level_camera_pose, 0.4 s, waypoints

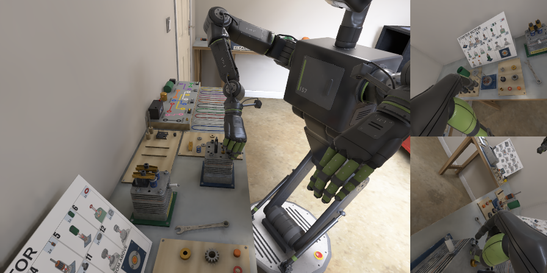R 103 520 658, -24 97 -9, 27 -2 -96, 8, tips 15 31 124, 15 63 125, 7 44 69, -10 41 63, -22 39 57. L 259 313 328, 0 100 0, 90 0 43, 96, tips 15 12 123, 21 -106 124, 4 -106 125, -13 -107 122, -28 -104 102. Base. Camera 652, 1 56 83, 100 -2 0
R526630415476597491527498404008t500500500i500500500m500500500r500500500l500500500 L565578332500600500590500543096t500500500i500500500m500500500r500500500l500500500 B500500500

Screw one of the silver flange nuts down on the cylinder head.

R526630415475597493520498402002t500504500i500495500m500500505r500500503l501500502
